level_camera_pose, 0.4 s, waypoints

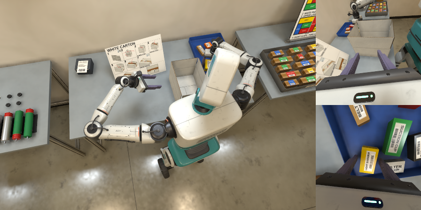R 435 1236 945, 0 100 0, 99 0 -12, 85. L 3 1007 635, 73 58 36, 45 0 -90, 70. Base. Camera 1264, 1 91 42, 100 -1 0
R609809486500600500599500488085 L501752409573558536545500410070 B500500500

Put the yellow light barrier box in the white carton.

R609809486500600500599500488045
